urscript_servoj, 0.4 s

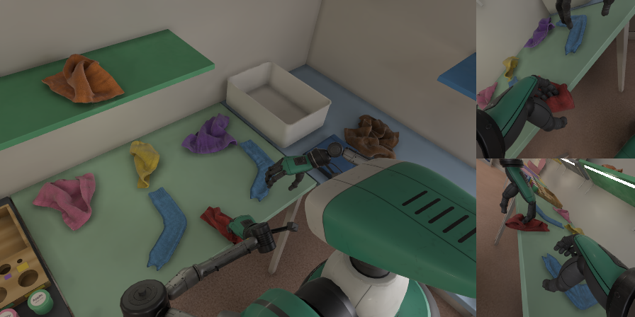R joints 0 62 3 115 101 -53 -49, 450 -243 75, 16 28 -95, 50 80 32, 71, tips 15 4 124, 21 89 125, 4 89 125, -13 90 122, -27 91 108. L joints 78 31 -97 126 26 -79 82, 387 -33 26, 3 -1 -100, -94 35 -3, 54, tips 15 -12 125, 21 -80 126, 4 -81 125, -13 -82 122, -28 -84 110. Torso joints 215. Base. Camera 12 437 1015, 48 -50 -72, -65 -76 9
servoj([-0.0005, 1.0876, 0.0446, 2.0040, 1.7682, -0.9239, -0.8574]) # right
rq_move(67) # right
set_thumb([0.015, 0.004, 0.124]) # right
set_index([0.021, 0.089, 0.125]) # right
set_middle([0.004, 0.089, 0.125]) # right
set_ring([-0.013, 0.090, 0.122]) # right
set_little([-0.027, 0.091, 0.108]) # right
servoj([1.3569, 0.5439, -1.6923, 2.1995, 0.4568, -1.3761, 1.4244]) # left
rq_move(113) # left
set_thumb([0.015, -0.012, 0.125]) # left
set_index([0.021, -0.080, 0.126]) # left
set_middle([0.004, -0.081, 0.125]) # left
set_ring([-0.013, -0.082, 0.122]) # left
set_little([-0.028, -0.084, 0.110]) # left
set_torso([0.215])
set_base([0.000, 0.000, 0.0000])

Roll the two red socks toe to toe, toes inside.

servoj([0.0011, 1.0882, 0.0444, 2.0041, 1.7682, -0.9244, -0.8562]) # right
rq_move(68) # right
set_thumb([0.015, 0.003, 0.124]) # right
set_middle([0.004, 0.090, 0.125]) # right
set_little([-0.027, 0.092, 0.109]) # right
servoj([1.2910, 0.5757, -1.8243, 2.2589, 0.0336, -1.3758, 1.5813]) # left
rq_move(111) # left
set_index([0.021, -0.082, 0.126]) # left
